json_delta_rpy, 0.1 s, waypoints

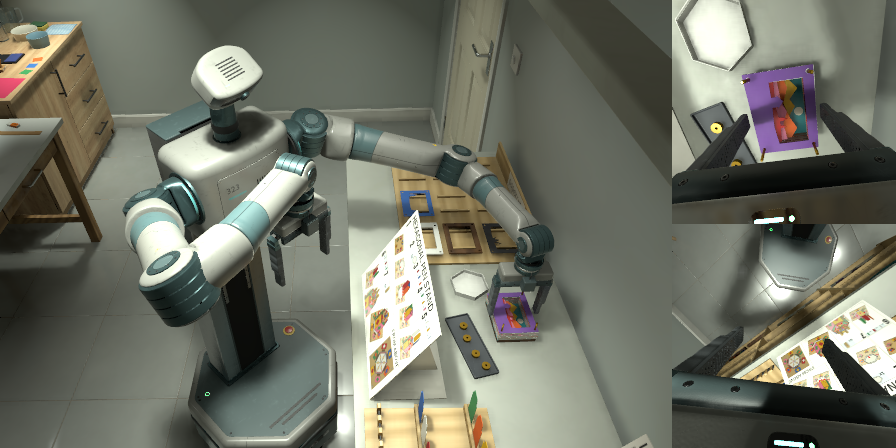R 359 -45 336, 0 0 -100, 0 100 0, 128. L 695 408 57, -1 0 -100, 69 72 -1, 114. Base. Camera 1036 -586 1227, -54 52 -67, 71 71 -3

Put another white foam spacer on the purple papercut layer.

{"right": {"position": {"x": 0.1, "y": 0.0, "z": 0.0}, "rotation": {"roll": 0.1, "pitch": 0.0, "yaw": 0.0}}, "left": {"position": {"x": -10.4, "y": 2.7, "z": 31.2}, "rotation": {"roll": 0.2, "pitch": -0.6, "yaw": 0.0}, "grip": 0.58}, "base": {"forward": 0.2, "left": -0.4, "turn_left": 0.0}}
